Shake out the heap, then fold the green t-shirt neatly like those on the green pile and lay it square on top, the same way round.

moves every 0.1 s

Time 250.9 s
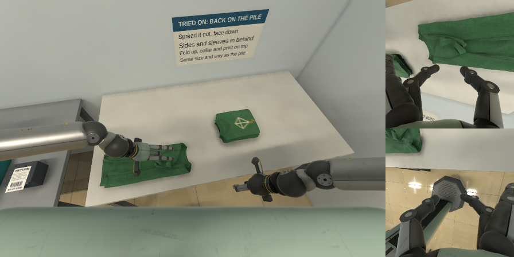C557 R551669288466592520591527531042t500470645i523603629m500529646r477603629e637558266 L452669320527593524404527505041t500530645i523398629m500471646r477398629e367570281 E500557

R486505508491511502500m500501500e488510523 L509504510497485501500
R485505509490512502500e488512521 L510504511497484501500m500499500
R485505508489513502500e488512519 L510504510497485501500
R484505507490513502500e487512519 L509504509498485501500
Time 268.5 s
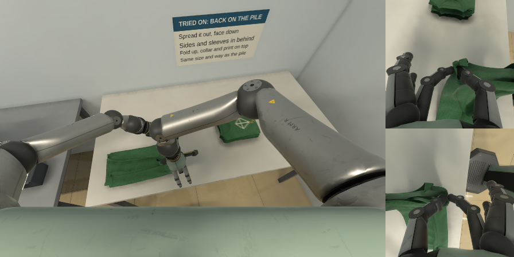C557 R484678311514599502527498404000t500485645i523578645m500502647r477578645e538571316 L474678354567571521530500404000t500521644i523422645m500503644r477422645e384592285 E500557

Re487494498
R502499499501500499500 L501499500501500499500
hold
hold
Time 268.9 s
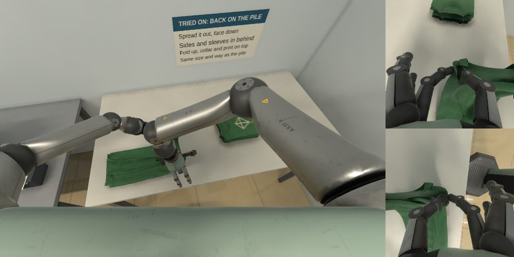C557 R484677310517599503527498404000t500485645i523578645m500502647r477578645e534570315 L474678354569569522530500405000t500521644i523422645m500503644r477422645e383593284 E500557

L500499499
hold
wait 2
L501499499
hold
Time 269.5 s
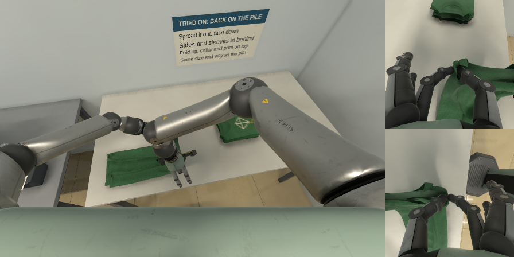C557 R484677310517599503527498404000t500485645i523578645m500502647r477578645e534570315 L474678354569569522530500405000t500521644i523422645m500503644r477422645e383593284 E500557

R502499499 L502499499
hold
hold
hold
B500501500
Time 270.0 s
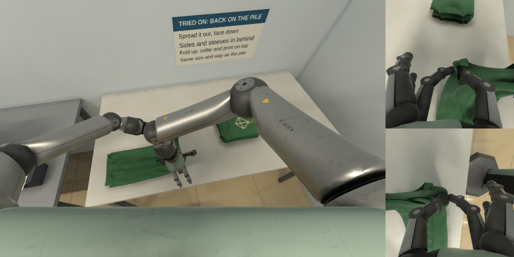C557 R484677310517599503527498404000t500485645i523578645m500502647r477578645e534570316 L474678354569569522530500405000t500521644i523422645m500503644r477422645e383593284 E500557

B498508500
B496518500
B495529499
B493538499
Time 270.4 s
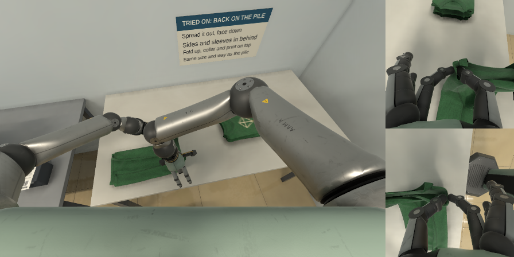C557 R483677310516599503527498404000t500485645i523578645m500502647r477578645e534570316 L473677354569569522530500405000t500521644i523422645m500503644r477422645e383593284 E500557

B491546500
B490552500
B490555500
B489558499
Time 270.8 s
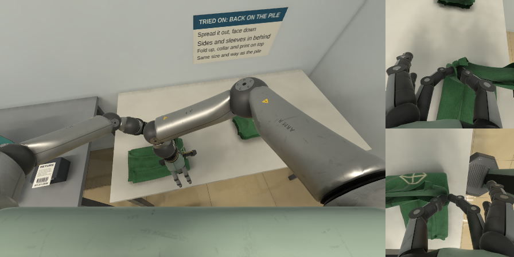C557 R484677310517599503527498404000t500485645i523578645m500502647r477578645e537570316 L474678354569569522530500405000t500521644i523422645m500503643r477422645e386593285 E500557

B489558499
B489556499
B490551500
B491545500
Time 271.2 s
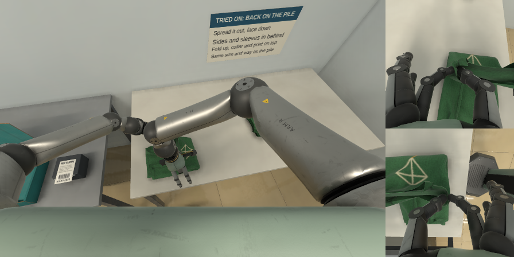C557 R485677311517598503527498404000t500485645i523578645m500502647r477578645e538570316 L475678354569568522530500405000t500521644i523422645m500503643r477422645e386593285 E500557

B493537500
B495528500
B497517500
B498507500
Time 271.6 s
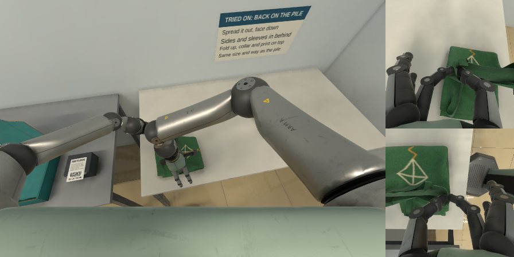C557 R485677311517598503527498404000t500485645i523578645m500502647r477578645e537570316 L475678354570568522530500405000t500521644i523422645m500503643r477422645e385593285 E500557

hold
hold
hold
hold
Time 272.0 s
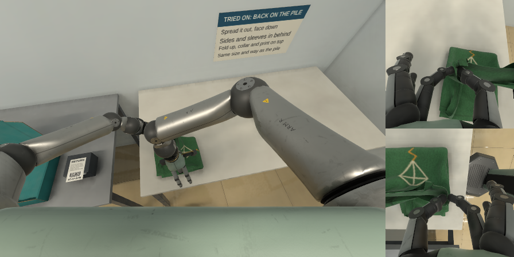C557 R484677311517599503527498404000t500485645i523578645m500502647r477578645e534570316 L474677354569569522530500405000t500521644i523422645m500503643r477422645e382593284 E500557

hold
hold
hold
hold
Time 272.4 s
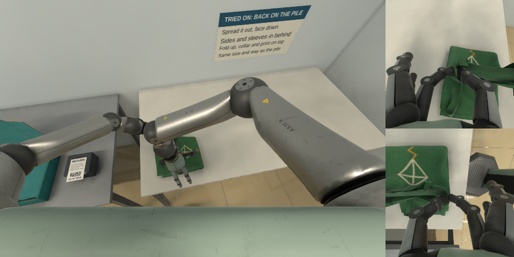C557 R484677310517599503527498404000t500485645i523578645m500502647r477578645e534570316 L474678354569569522530500405000t500521644i523422645m500503643r477422645e383593284 E500557

hold
hold
L500499499
hold
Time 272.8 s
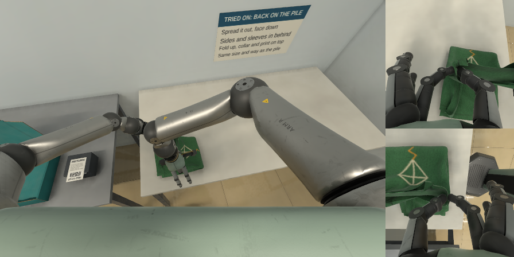C557 R484677310517599503527498404000t500485645i523578645m500502647r477578645e534570316 L474678354569569522530500405000t500521644i523422645m500503643r477422645e383593284 E500557

hold
hold
L501499499
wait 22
R502499499 L502499499 B500501500
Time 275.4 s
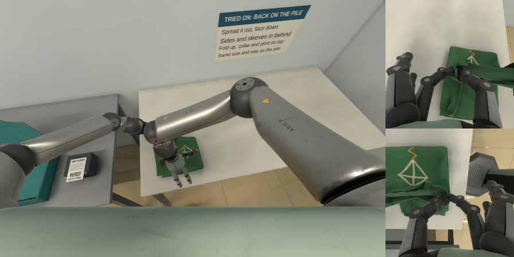C557 R484677310517599503527498404000t500485645i523578645m500502647r477578645e534570316 L474678354569569522530500405000t500521644i523422645m500503644r477422645e383593284 E500557

R503499499 L503499500 B499502500
R504499500 L504499500 B499504500
R505499500 L505499500 B499505500
R507499500 L507499500 B499506500
